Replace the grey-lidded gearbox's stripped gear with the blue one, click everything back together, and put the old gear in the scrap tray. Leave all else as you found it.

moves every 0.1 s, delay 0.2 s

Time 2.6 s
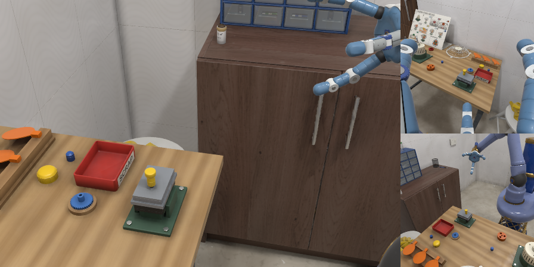C536 R547575403402507482486537592142t500418647i571541647m429541647e586527349

hold
R497501501502500499500t500506500i495497500m505497500
R492503504505499497500t500512500i490494500m510494500
R483506507510498494500t500511500i490494500m510494500
R476509510515498491500t500509499i491495499m509495499
R468511515519498488500t500506500i491495500m509495500
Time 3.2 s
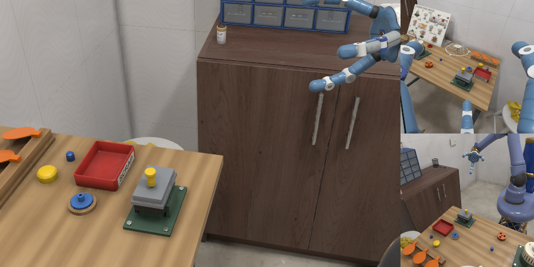C536 R545576404402511482486533593129t500427647i563536647m437536647e585527349

R461513520521498487500t500505500i490495500m510495500
R456514523522498487500t500506500i490494500m510494500
R454514525522498487500t500507500i490494500m510494500
R452514524522498487500t500508500i490494500m510494500
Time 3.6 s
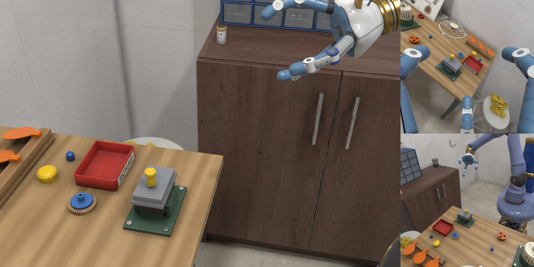C536 R531582411407532484486508599107t500436647i552530647m448530647e579525349

R450513521521498486500t500508500i490494500m510494500
R448514515519497485500t500508500i490494500m510494500
R447515509517495483500t500508500i495497500m505497500e483499502
R448516500514493480500t500508500i495498500m505497500
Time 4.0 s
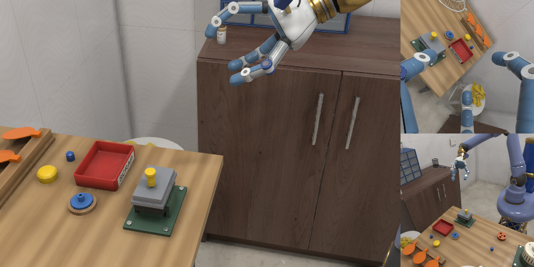C536 R510589421416554492479481596081t500445647i540523647m460523647e572524351

R450518489511492477500t500511500i496498500m504498500
R454519479509490475500t500501500i497499500m503499500
R462519471507490473500t500501500i495497499m505497499
R472519466506490474500t500503500i499499500m501499500
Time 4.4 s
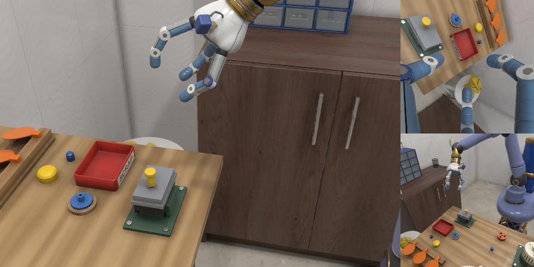C536 R489598420437578495459473587065t500457647i534520647m466519647e564524353

R480518464506490475500t500505500
R489516466505491478500t500505500m499501500
R495514470505493481500t500502499i498499499m502499499
R499512475504494483500t500503500i501500500m499500500
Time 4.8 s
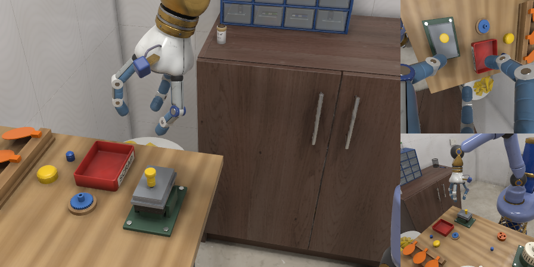C536 R478606405471596495438485577060t500459647i532518647m468518647e552525352

R500510479503494486500t500502500
R501508485502495489500i501501500
R502506490501497492500
R502504494501498495500
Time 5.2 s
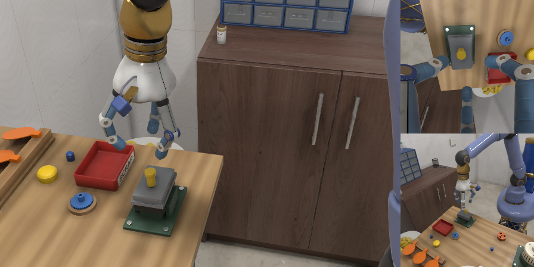C536 R479611395494600499429496570058t500462647i532518647m468518647e546525350

hold
hold
hold
R500504500t500503500i498498500m503499500
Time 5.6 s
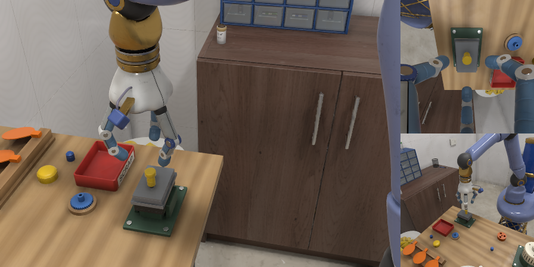C536 R479613393500600501427499568059t500463647i532519646m467518647e544525350

R500509500t500509500i493496500m508496500
R500514502499500500500t500512500i490494500m511494500
R501518502t500511500i490494500m510494500
R501520502500501500500t500502499i497498499m504498499
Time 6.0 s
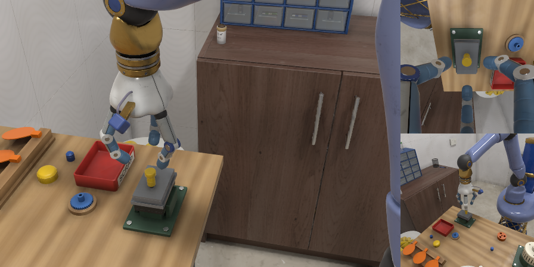C536 R479615393500600500427500568048t500468647i528516646m472516647e544525351

R500520502t500502499i497498499m503498499
R500518502t500500501i500500501m501500500
R500515500t500503500i498499500m503499500
R500511500500500500500e500503507
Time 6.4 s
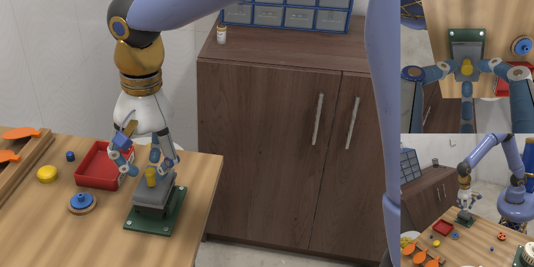C536 R479624394500600500428500569034t500475646i522512646m479512646e542527355

R500507500t500501500i498499500m501499500
Rt500502499i498499499m502499499
hold
Rt500500501i500500501m499500500
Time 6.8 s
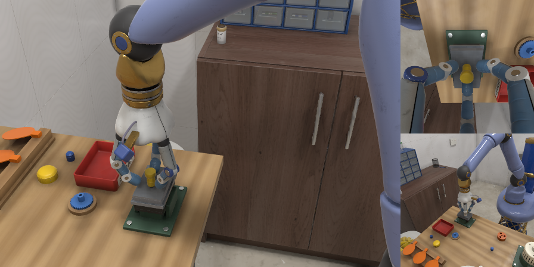C536 R480628394500600500427500569030t500477646i520512646m481511646e542528357

Rt500499501
Rt500501501i500500501m500500501
Rt500505500i495498500m503499501
Rt500505500i495497500m503498501
Rt500505500i495497500m504498500
Rt500505500i495497500m505497500
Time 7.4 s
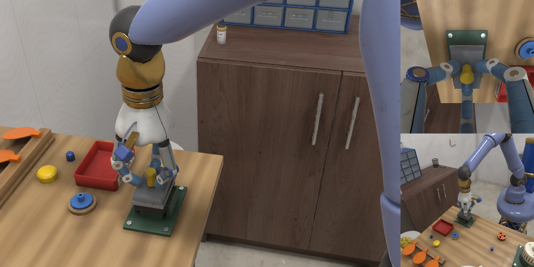C536 R479628394500600500427500569027t500479647i519511647m482511646e542528357

Rt500505500i495497500m505497500
Rt500505500i495497500m505497500
Rt500501500i495497500m505497500
Ri499499499m505497499
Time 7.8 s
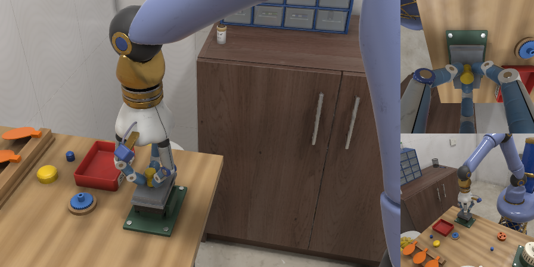C536 R479628394500600500427500569014t500486647i513507647m487508647e542528357

Rt500506497i493496496m506496496
Rt500512494i487493492m512493492
Rt500514494i485492491m514492491
Rt500510495i488493493m511494493
Rm511493493
Rt500510495
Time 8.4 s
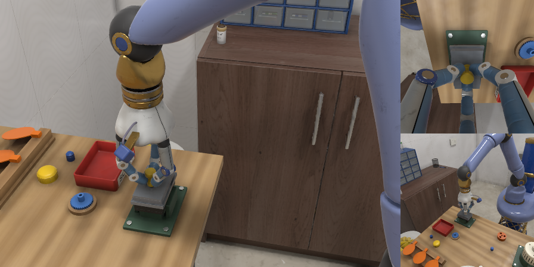C536 R480628394500600500427500569008t500488647i510506647m490506646e542528357

Ri487492492m512492493
hold
Rt500511495
R500499500t500511494m513492492
R500497500i486491491
R500496500t500512494
R500493500i485491491m515491491
R501489500i485490490
R499485499t500513493m515491490
R490483492i484490490
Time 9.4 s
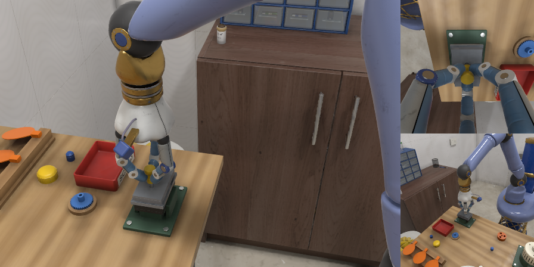C536 R480626394500600500427500569008t500488646i510506647m490506646e542528357

R480484483m515490490
R471494474
R466505471
R468518473
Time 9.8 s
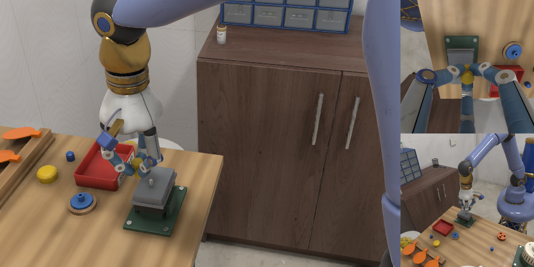C536 R475620391500600500427500569007t500488646i510506646m490506646e541527354

R474527478
R483531485
R489532490
R494529494
